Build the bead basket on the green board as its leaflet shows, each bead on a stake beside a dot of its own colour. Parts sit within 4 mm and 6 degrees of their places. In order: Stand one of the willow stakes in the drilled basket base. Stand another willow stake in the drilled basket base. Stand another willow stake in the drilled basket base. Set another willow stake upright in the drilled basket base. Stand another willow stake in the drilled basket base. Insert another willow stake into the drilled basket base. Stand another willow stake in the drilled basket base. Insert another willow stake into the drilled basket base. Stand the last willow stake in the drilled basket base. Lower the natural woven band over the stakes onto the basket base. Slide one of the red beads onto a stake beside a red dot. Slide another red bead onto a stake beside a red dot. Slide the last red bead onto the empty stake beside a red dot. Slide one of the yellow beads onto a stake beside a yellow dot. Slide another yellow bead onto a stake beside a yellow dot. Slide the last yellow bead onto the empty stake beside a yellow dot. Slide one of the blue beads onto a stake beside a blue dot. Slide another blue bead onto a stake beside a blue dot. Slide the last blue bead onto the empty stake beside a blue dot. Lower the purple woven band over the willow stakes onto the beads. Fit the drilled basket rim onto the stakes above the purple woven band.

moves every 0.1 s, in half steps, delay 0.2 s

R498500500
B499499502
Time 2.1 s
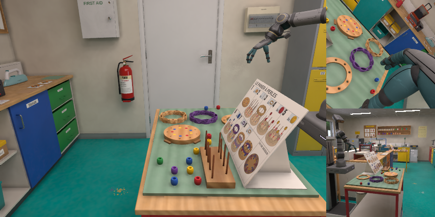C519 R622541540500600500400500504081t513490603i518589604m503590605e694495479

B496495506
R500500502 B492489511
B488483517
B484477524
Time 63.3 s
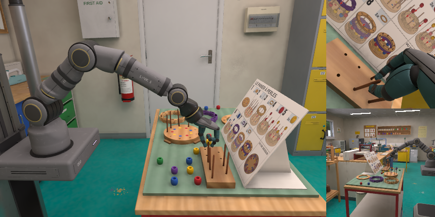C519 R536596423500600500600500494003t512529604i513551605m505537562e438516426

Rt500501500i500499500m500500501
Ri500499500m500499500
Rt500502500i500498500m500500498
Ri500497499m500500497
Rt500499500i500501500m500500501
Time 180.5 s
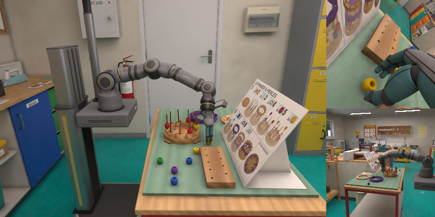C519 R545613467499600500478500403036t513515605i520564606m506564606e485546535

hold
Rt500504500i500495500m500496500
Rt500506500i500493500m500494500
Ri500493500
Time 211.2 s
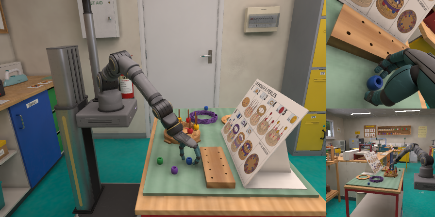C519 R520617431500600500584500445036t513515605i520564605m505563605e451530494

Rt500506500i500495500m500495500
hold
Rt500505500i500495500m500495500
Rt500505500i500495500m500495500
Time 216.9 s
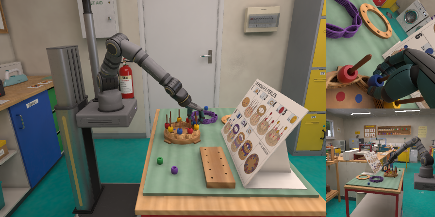C519 R534606495500600500599500514018t512524605i520555605m505554605e448513507

hold
Rt500505499i500497500m500498500
Rt500501500i500499500m500499500
Rt500499500i500501500m500501500
Rt500498500i500502500m500501500
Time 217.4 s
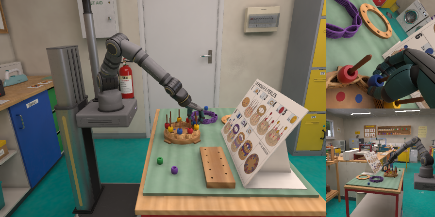C519 R534605495500600500599500514018t512524605i520555606m505554605e448513507

Rt500498500i500502500m500502500
Rt500498500i500503500m500503500
Rt500494500i500506500m500507500
hold
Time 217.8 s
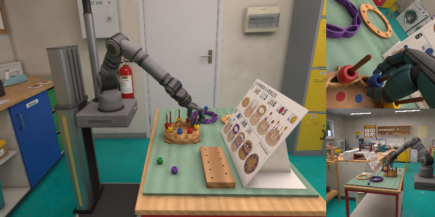C519 R534605495500600500599500514022t512522605i520557606m505556605e448513507

hold
hold
hold
hold
R500492500
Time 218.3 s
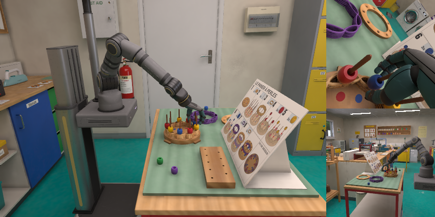C519 R534605495500600500599500514034t512516605i520563606m505563605e448513507

R500468500
R502436500
R502402500
R506388511500504500500t501499500i500501500m500501500
R516412544500514500500
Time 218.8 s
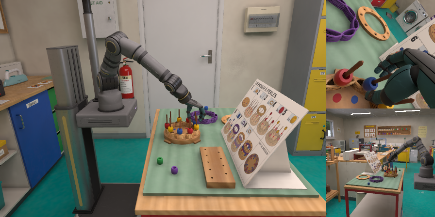C519 R534600495500600500599500514034t512516605i520563606m505563605e447511509

R527450581500524500500
R537490611500534502500
R543512625500538502500
R546522631500540500500
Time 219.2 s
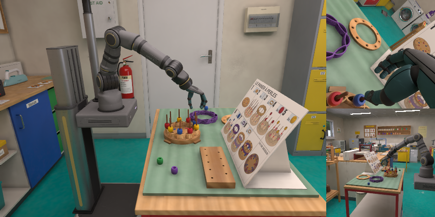C519 R537587502500600500600500506036t513516605i520564606m505563606e444505519

R547524634500540498500
R547524636500540498500
R547524636500540498500
R547524636500540498500
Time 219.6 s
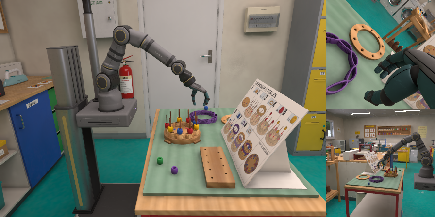C519 R544590523499600500599501484036t513516605i520564606m505563606e451503534

R547524636498540498500
R547524636498540498500
R547524636498540500500
R547524636500540500500
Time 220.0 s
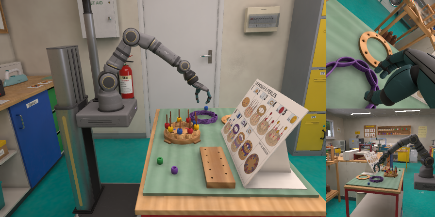C519 R551595544499600500593501463036t513516605i520564606m505563606e458507553

R545528633500540500500
R544536629500540498500
R538546616500536498500
R527558583500526498500
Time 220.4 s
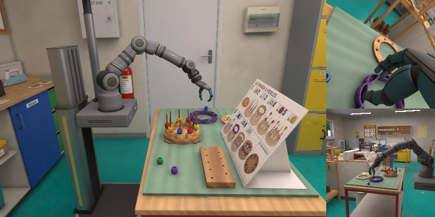C519 R559598566499600500582500443036t513516605i520564606m505563606e464518570

R515558548
R506542520
hold
hold
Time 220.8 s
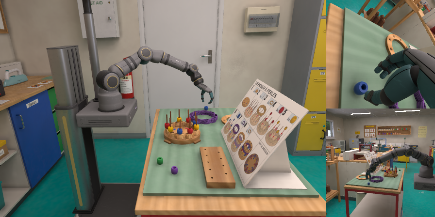C519 R563607579500600499573500432036t513516605i520564606m505563606e470533579

hold
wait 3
R499498496
hold
hold
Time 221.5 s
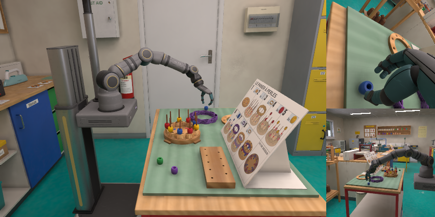C519 R564609580500600500573500432036t513516605i520564606m505563606e471535579

R500498498
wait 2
R498518498
R496538497
R496548497
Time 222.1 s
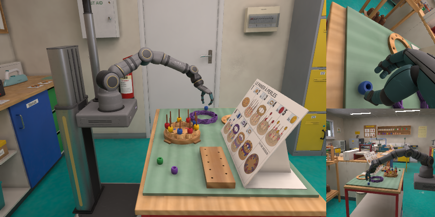C519 R564609580500600500573500432036t513516605i520564606m505563606e471534579

R498544498
hold
R500514498
hold
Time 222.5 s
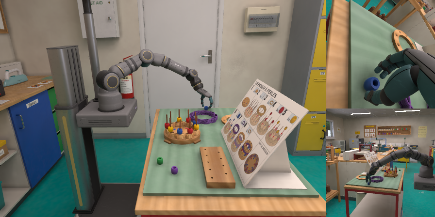C519 R563615579500600500573500432036t513516605i520564606m505563606e471537580

Rt500504500i500496500m500497500
Rt500506500i500494500m500495500
Ri500494500m500495500
Rt500505500i500493500m500494500
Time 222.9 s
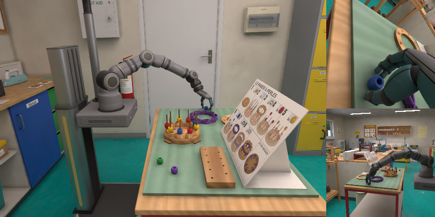C519 R563617579500600500573500432035t513516605i520563606m505563606e472538580

Rt500505500i500493500m500494500
Rt500505500i500493500m500494500
Rt499500500i500493500m500494500
Rt500504499i499497499m500498499
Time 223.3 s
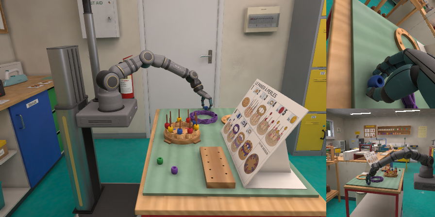C519 R563617579500600500573500432021t513522605i520555606m505556606e472538580

Rt500509497i499497498m500497498
Rt501511497
R498494498t501511497i499496499m500496498
R498470498i499495499m500494498
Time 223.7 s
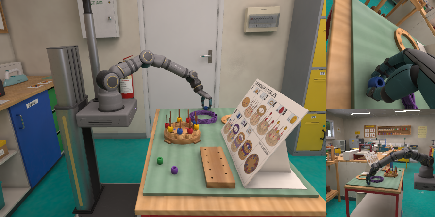C519 R563617579500600500573500432018t513523605i520552606m505554606e472538580

R495438493i499494499
R484408477500504500500
R468394455500506500500
R445406426500510502500
